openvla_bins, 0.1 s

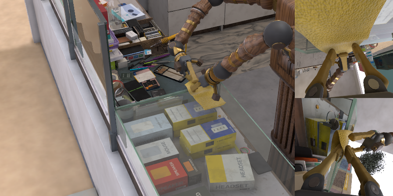R 200 -70 2083, 34 73 -59, 3 -64 -77, 2. L 216 -51 2036, -32 26 91, -85 35 -40, 45. Camera 1365, -5 -79 -61

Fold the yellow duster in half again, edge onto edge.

128 127 128 128 128 128 0 128 128 128 128 128 128 116
